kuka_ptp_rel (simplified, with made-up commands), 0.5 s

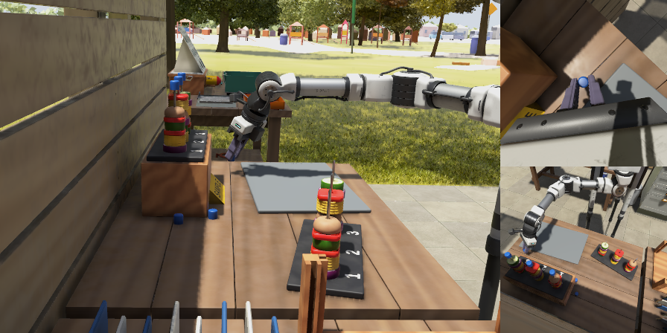R joints 87 91 -91 72 -106 67 40, 701 -566 55, 30 -36 -88, -78 -63 0, 19. Torso joints 570. Base. Camera 1153 776 403, -34 -90 -26, -94 34 3

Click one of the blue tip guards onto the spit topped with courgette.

PTP_REL {A1 6.91, A2 5.23, A3 2.56, A4 26.98, A5 -0.31, A6 6.53, A7 15.81}
GRIP(0.2)
